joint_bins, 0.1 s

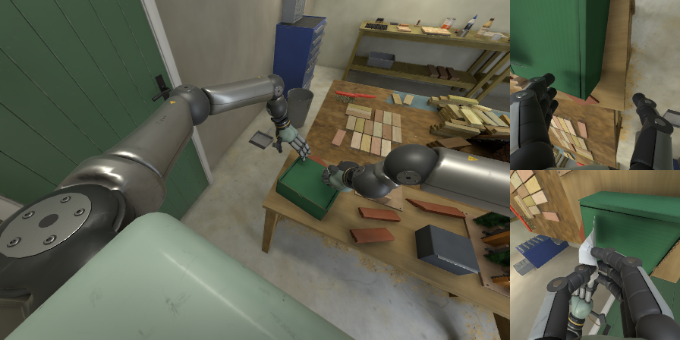R joints 97 28 -104 117 -57 -36 -8, 585 -13 189, 62 26 -74, -78 12 -61, 0, tips 0 -6 145, 23 3 146, 0 9 147, -23 5 146. L joints 85 31 -91 61 -67 15 24, 687 172 116, 10 -39 -92, 15 92 -37, 119, tips 0 69 145, 23 -67 147, 0 -67 147, -23 -67 147. Torso joints 728. Base. Camera 123 39 669, 54 32 -78, 50 -86 0

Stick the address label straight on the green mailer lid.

125 115 127 121 124 119 134 0 128 128 128 128 128 128 128 128 128 128 128 128 128 128 128 128 128 128 128 240 128 128 128 128 128 128 128 128 128 128 128 128 128 128 128 128
